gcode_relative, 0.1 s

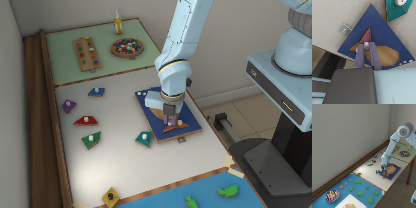R 518 38 44, -1 0 -100, 80 -60 -1, 12. Base. Camera 774 637 690, -24 -71 -67, -94 33 -1

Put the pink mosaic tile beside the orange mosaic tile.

G91 G1 X-0.1 Y0.0 Z-2.0 A0.0 B0.0 C0.0 S9.3
